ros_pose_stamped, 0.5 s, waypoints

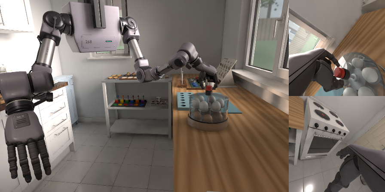R 592 -425 986, 0 0 -100, 100 0 0, 96, tips 15 -12 123, 26 105 124, 5 106 125, -16 106 122, -40 102 103. L 566 369 1056, -10 24 -97, -78 -62 -7, 24, tips 14 -20 124, 23 -73 126, 5 -44 71, -11 -40 63, -27 -39 57. Base. Camera 1102 -439 1276, -78 57 -27, 60 80 -4
right_pose: {position: {x: 0.5920, y: -0.4246, z: 0.9860}, orientation: {x: 0.707, y: 0.707, z: 0.000, w: 0.000}}
right_gripper: {position: 0.0960}
right_thumb: {thumb_x: 0.0150, thumb_y: -0.0120, thumb_z: 0.1231}
right_index: {index_x: 0.0259, index_y: 0.1054, index_z: 0.1244}
right_middle: {middle_x: 0.0050, middle_y: 0.1063, middle_z: 0.1253}
right_ring: {ring_x: -0.0161, ring_y: 0.1062, ring_z: 0.1217}
right_little: {little_x: -0.0397, little_y: 0.1020, little_z: 0.1032}
left_pose: {position: {x: 0.5665, y: 0.3694, z: 1.0564}, orientation: {x: -0.895, y: 0.427, z: 0.098, w: 0.088}}
left_gripper: {position: 0.0240}
left_thumb: {thumb_x: 0.0138, thumb_y: -0.0196, thumb_z: 0.1242}
left_index: {index_x: 0.0229, index_y: -0.0734, index_z: 0.1256}
left_middle: {middle_x: 0.0050, middle_y: -0.0438, middle_z: 0.0705}
left_ring: {ring_x: -0.0114, ring_y: -0.0405, ring_z: 0.0635}
left_little: {little_x: -0.0273, little_y: -0.0386, little_z: 0.0568}
base: {forward: 0.0000, left: 0.0000, turn_left: 0.000}

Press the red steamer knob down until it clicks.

right_pose: {position: {x: 0.5922, y: -0.4243, z: 0.9859}, orientation: {x: 0.707, y: 0.707, z: 0.000, w: 0.000}}
left_pose: {position: {x: 0.5652, y: 0.3719, z: 1.0806}, orientation: {x: -0.898, y: 0.426, z: -0.006, w: 0.113}}
left_gripper: {position: 0.0228}
left_thumb: {thumb_x: 0.0145, thumb_y: -0.0205, thumb_z: 0.1240}
left_index: {index_x: 0.0231, index_y: -0.0730, index_z: 0.1257}
left_middle: {middle_x: 0.0050, middle_y: -0.0437, middle_z: 0.0739}
left_ring: {ring_x: -0.0115, ring_y: -0.0405, ring_z: 0.0651}
left_little: {little_x: -0.0273, little_y: -0.0377, little_z: 0.0592}
